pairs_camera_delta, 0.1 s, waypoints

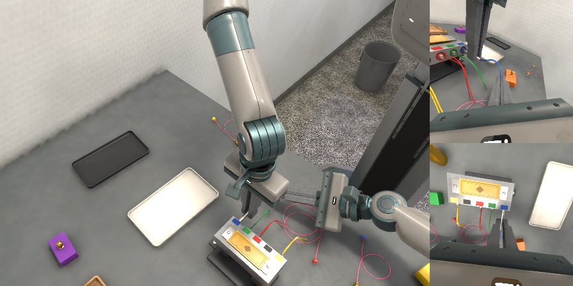R 81 156 797, 0 63 77, -73 -53 43, 8. L 153 124 864, -83 -8 55, 23 -95 21, 0. Base. Camera 797, 0 -63 -77

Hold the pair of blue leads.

R: position x=-4 y=+1 z=-3 rotation rx=+0.0 ry=-0.2 rz=-0.3 grip=-8 | L: position x=-5 y=+4 z=-3 rotation rx=-0.4 ry=+0.1 rz=+0.3 | base forward=+0 left=+1 turn_left=+0.0
